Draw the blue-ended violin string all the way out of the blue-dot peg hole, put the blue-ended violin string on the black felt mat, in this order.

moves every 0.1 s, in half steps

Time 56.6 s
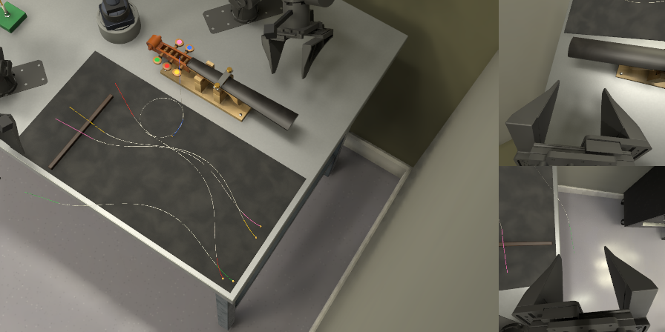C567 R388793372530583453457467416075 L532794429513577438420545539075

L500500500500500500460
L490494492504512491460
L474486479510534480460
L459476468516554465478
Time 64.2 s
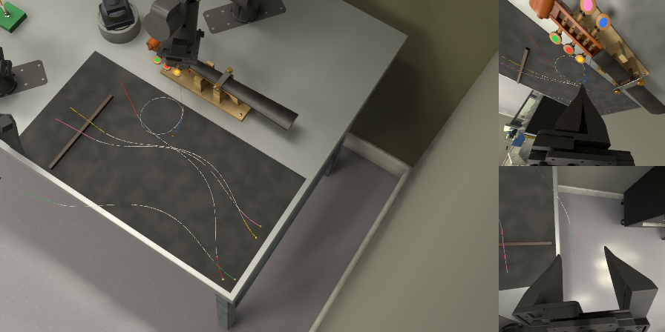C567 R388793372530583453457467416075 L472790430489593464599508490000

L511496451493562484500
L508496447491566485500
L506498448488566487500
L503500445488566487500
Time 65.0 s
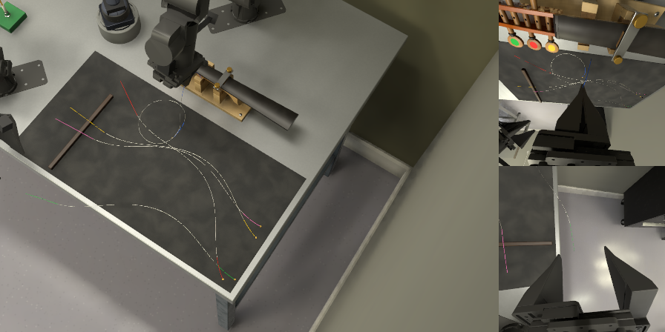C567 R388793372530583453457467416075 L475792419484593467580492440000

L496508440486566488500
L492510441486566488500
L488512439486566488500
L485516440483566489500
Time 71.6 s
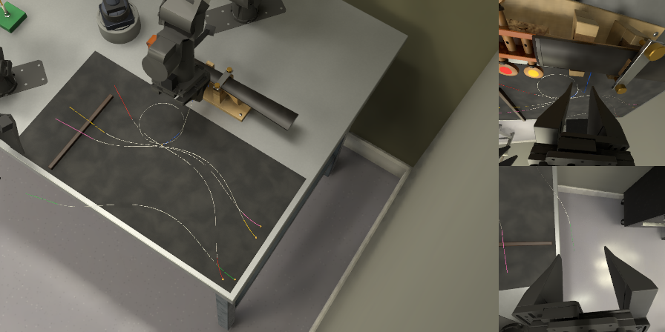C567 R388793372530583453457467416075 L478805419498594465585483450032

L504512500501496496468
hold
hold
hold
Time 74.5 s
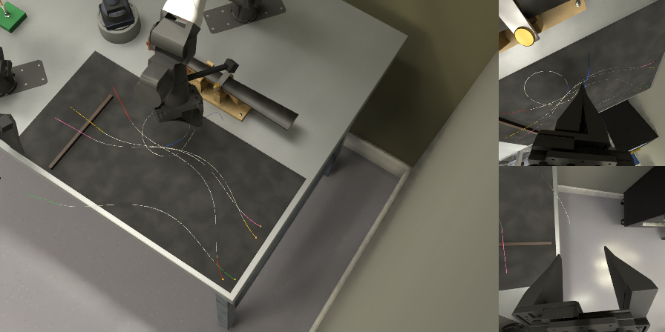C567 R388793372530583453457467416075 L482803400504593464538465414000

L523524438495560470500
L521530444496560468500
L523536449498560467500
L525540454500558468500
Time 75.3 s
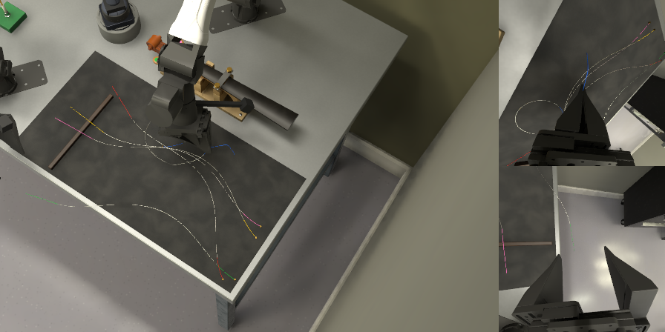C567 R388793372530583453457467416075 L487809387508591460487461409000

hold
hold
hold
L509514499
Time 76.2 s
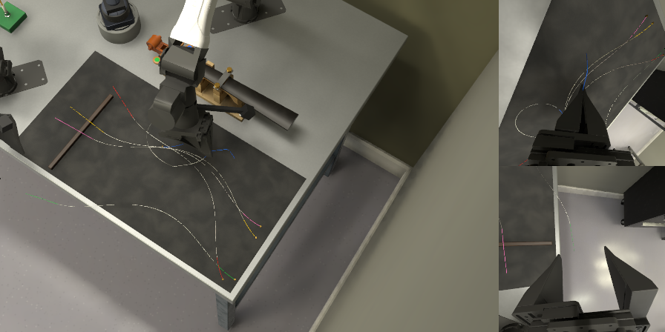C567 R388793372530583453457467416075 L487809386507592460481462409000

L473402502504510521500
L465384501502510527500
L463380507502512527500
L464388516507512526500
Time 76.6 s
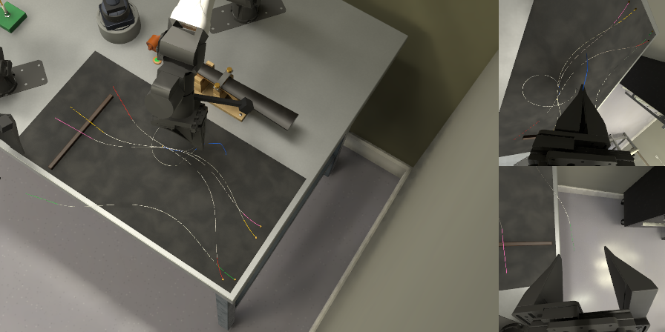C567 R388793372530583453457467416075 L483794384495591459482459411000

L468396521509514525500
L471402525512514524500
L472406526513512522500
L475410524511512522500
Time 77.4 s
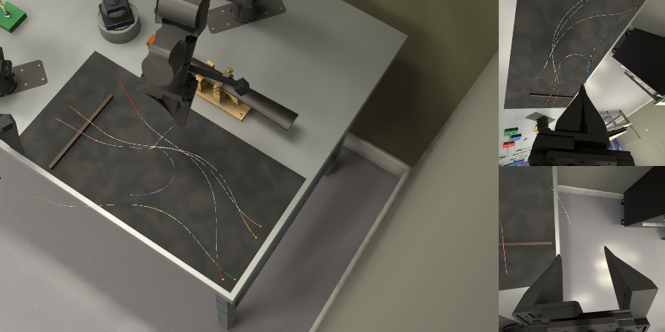C567 R388793372530583453457467416075 L475770386474589463482458411000

hold
hold
L499506504
hold
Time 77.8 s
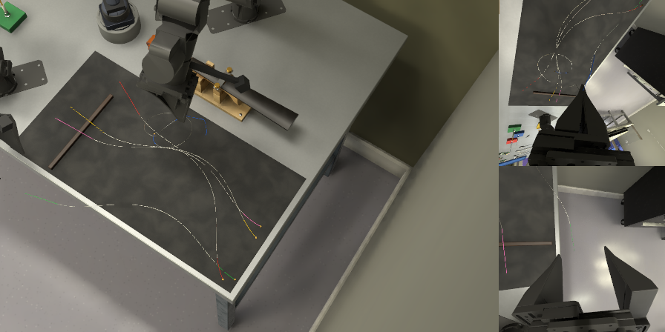C567 R388793372530583453457467416075 L475770387474590465482460410000

L496504499504502501500
hold
hold
hold
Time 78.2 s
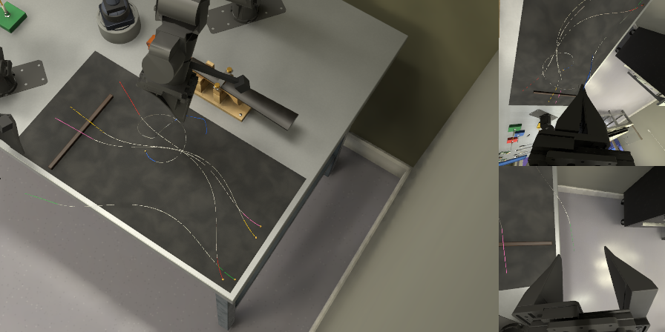C567 R388793372530583453457467416075 L475770388474590466482460410000

hold
hold
hold
hold
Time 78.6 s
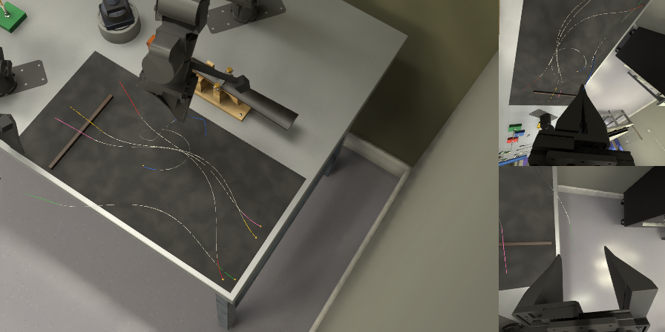C567 R388793372530583453457467416075 L475770388474590466482460410000

hold
hold
hold
hold
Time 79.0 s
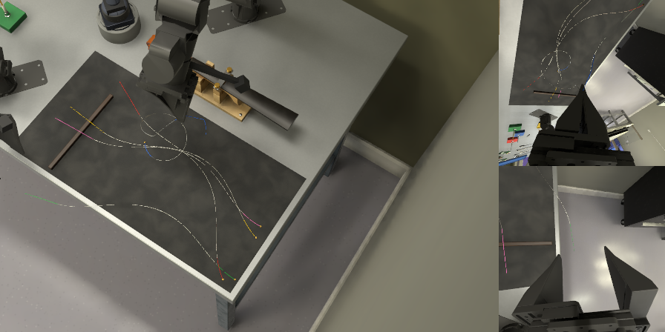C567 R388793372530583453457467416075 L475770388474590466482460410000

hold
hold
hold
hold
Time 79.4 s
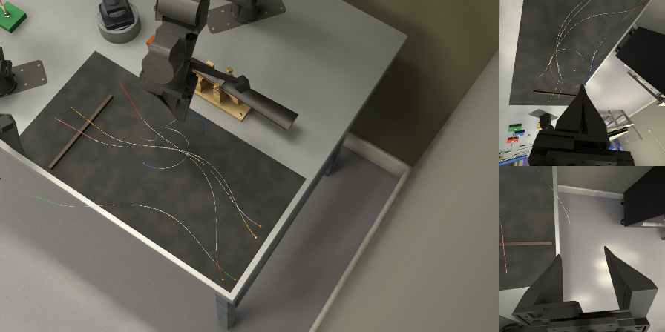C567 R388793372530583453457467416075 L475770388474590466482460410000

hold
hold
hold
hold
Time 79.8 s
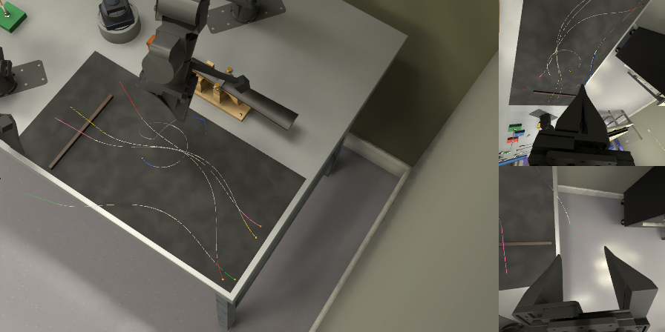C567 R388793372530583453457467416075 L475770388474590466482460410000

hold
hold
hold
hold
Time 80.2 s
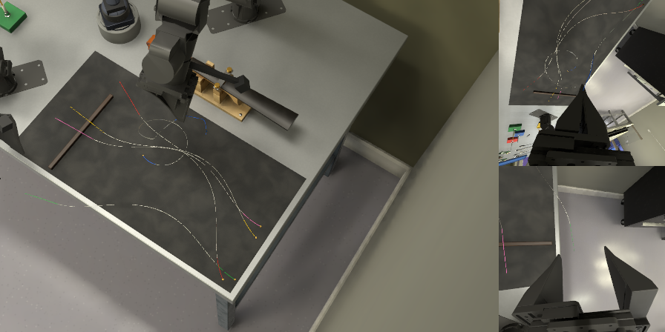C567 R388793372530583453457467416075 L475770388474590466482460410000

hold
hold
hold
hold
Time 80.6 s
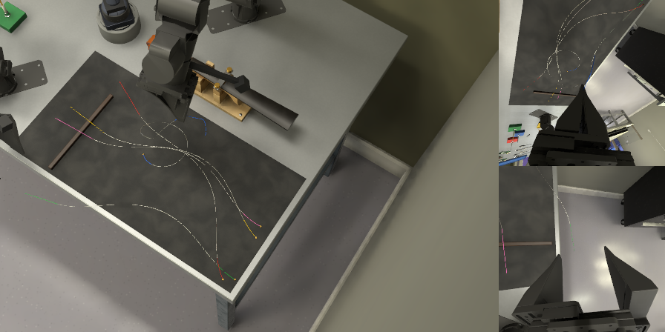C567 R388793372530583453457467416075 L475770388474590466482460410000

hold
hold
hold
hold
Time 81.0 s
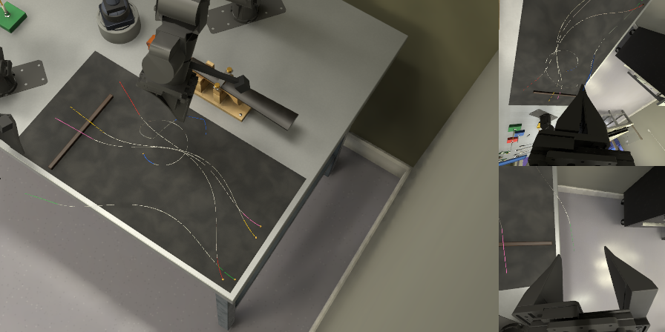C567 R388793372530583453457467416075 L475770388474590466482460410000

hold
L499504497
hold
hold
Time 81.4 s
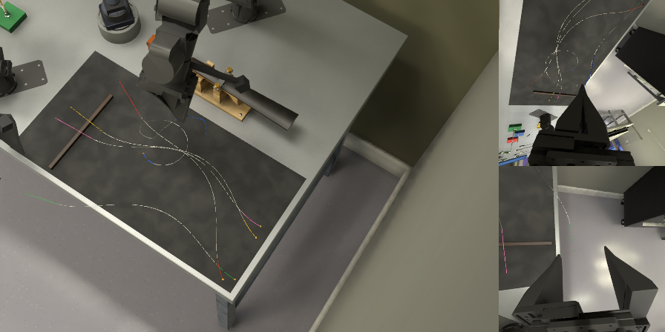C567 R388793372530583453457467416075 L475770387474590466482460410000

hold
hold
hold
hold
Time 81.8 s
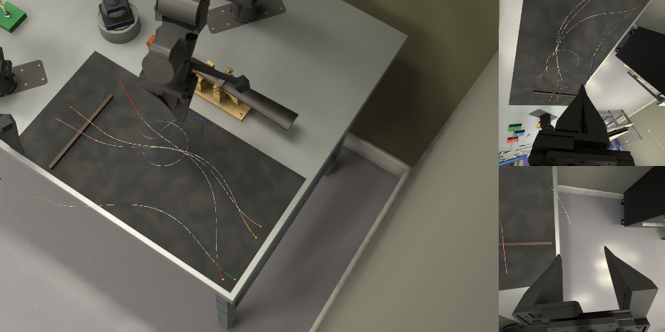C567 R388793372530583453457467416075 L475770387474590466482460410000

hold
L496512483
L494522467
L493540448
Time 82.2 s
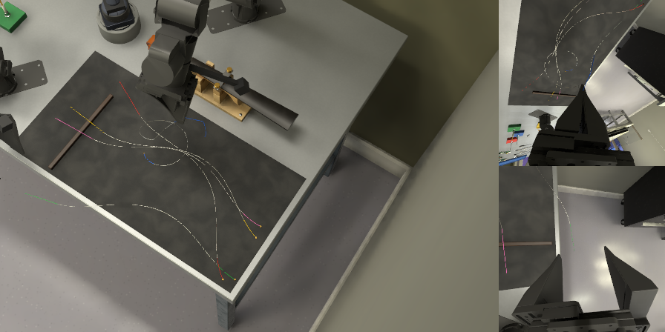C567 R388793372530583453457467416075 L475771386474590466482461410000

L495556433
L493566426497502501500
L491568421
L488568422
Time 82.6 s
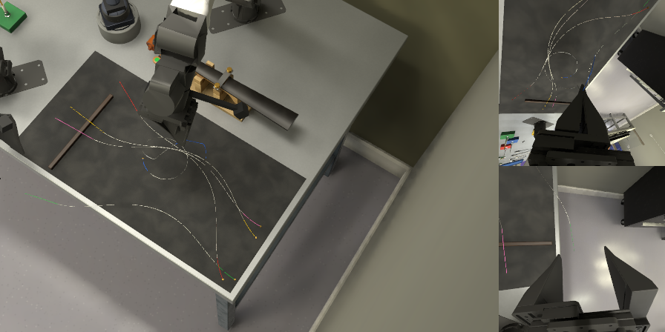C567 R388793372530583453457467416075 L475781378475591468482463409000

L489576426
L492586434
L495594442495502502500
L499604454
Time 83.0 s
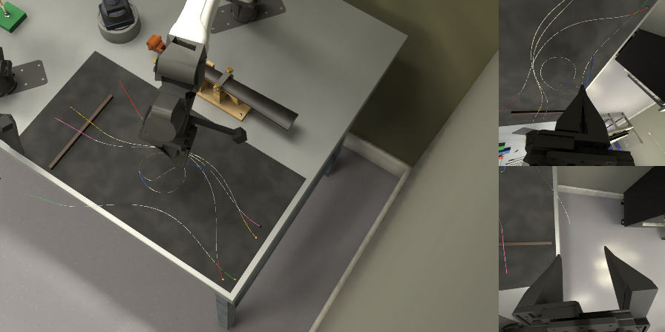C567 R388793372530583453457467416075 L474791370475591466482461410000

L500606461
L503602467495502502500
L501594470
L500580474
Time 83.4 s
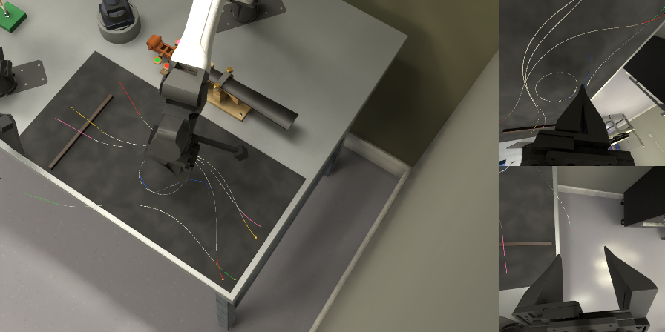C567 R388793372530583453457467416075 L475803368475591466482461410000

L497564475
L496546479
hold
hold
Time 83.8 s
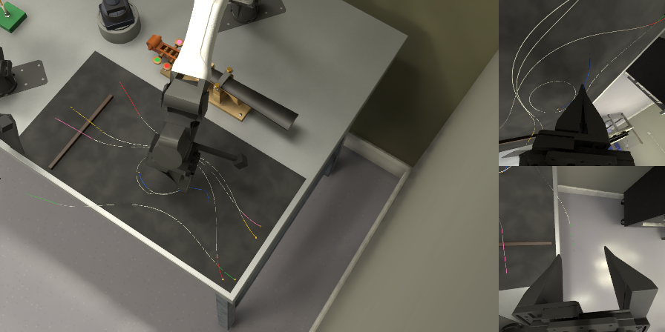C567 R388793372530583453457467416075 L474809365474590464482459411000

hold
hold
hold
L502524501504502500540
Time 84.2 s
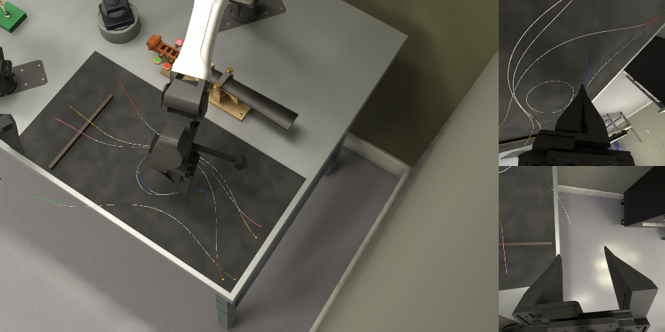C567 R388793372530583453457467416075 L474809364474589463482457411000

L502524501504502500540
L502524501504502500535
hold
L503520503
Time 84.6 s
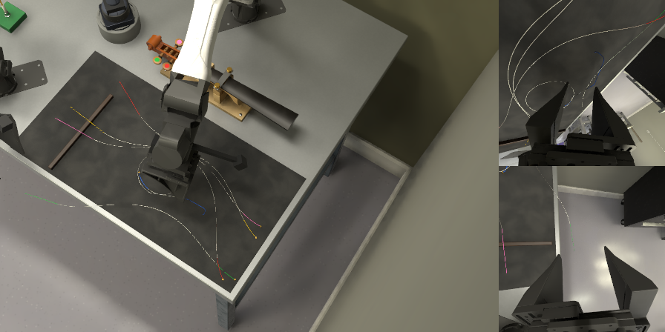C567 R388793372530583453457467416075 L474809364474589463482458411045

L508502507
L513480516
L520448530
L529414546
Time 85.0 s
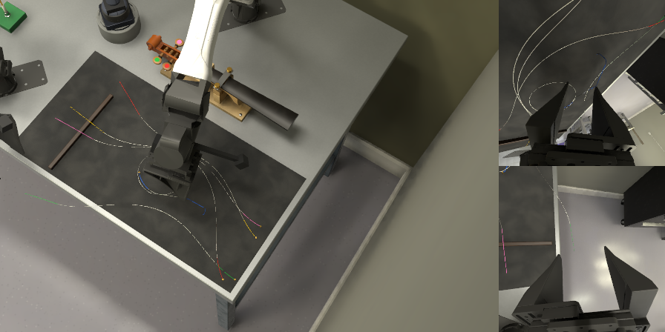C567 R388793372530583453457467416075 L475809365474590464481459411045

L530378564
L531358579
L523364593
L516390606
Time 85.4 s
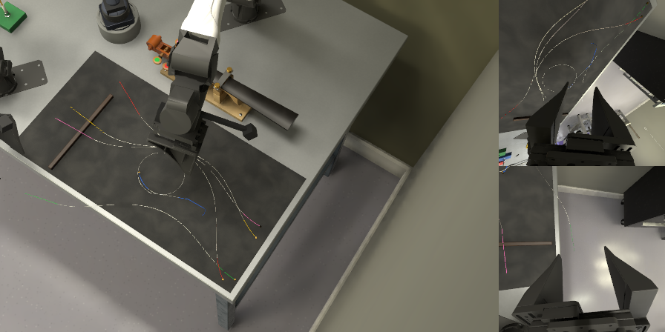C567 R388793372530583453457467416075 L479787374473588460482455413045

L511428608
L508458598
L504482575
L503494551
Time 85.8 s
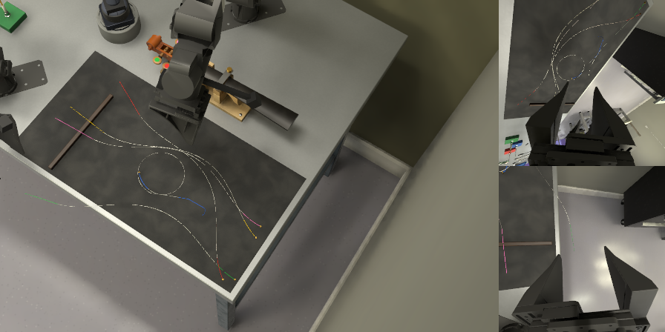C567 R388793372530583453457467416075 L480779385473588462481456412045

hold
hold
hold
hold
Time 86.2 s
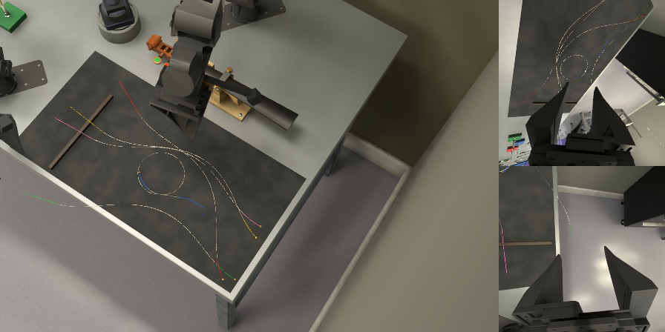C567 R388793372530583453457467416075 L480779386474589464481458411045

hold
hold
hold
hold
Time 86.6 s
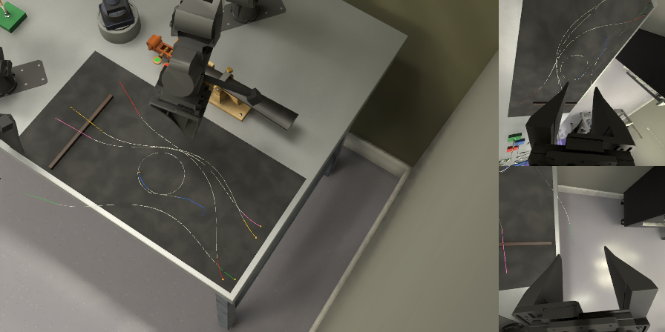C567 R388793372530583453457467416075 L480779386474589464481458411045

hold
hold
hold
hold
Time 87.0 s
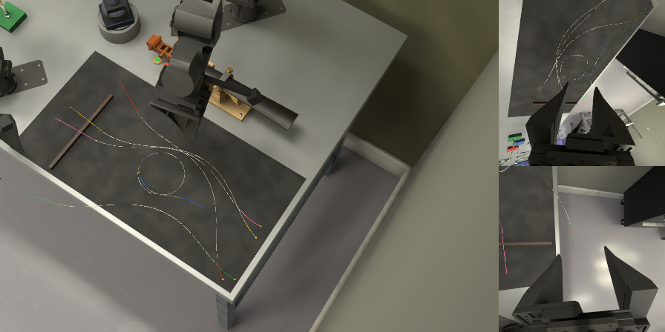C567 R388793372530583453457467416075 L480779386474589464481458411045

done
